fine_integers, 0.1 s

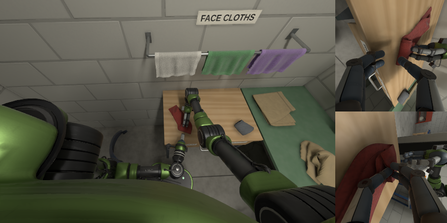R 468 -24 835, -86 -4 -51, -51 -3 86, 0, tips 0 -5 146, 12 7 147, -12 6 148. L 352 -18 843, 68 -1 -73, 73 -1 68, 28, tips 0 23 145, 12 -22 146, -12 -22 146. Base. Head 14 60. Camera 98 17 1637, 48 12 -87, 24 -97 0
46774,-2366,83504,16238,-15452,-8862,0,0,-501,14578,1152,664,14695,-1151,622,14763,35155,-1769,84256,17908,17721,6987,2828,0,2334,14464,1151,-2209,14610,-1151,-2199,14626,0,0,0,2434,10464

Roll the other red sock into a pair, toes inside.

47391,-2304,83427,16234,-15453,-8862,0,0,2369,12738,1152,-1596,13479,-1152,-1714,13433,37742,-2352,84179,18213,17872,6658,2763,0,2434,14564,1151,-2309,14710,-1151,-2399,14726,6,0,2,2437,10465
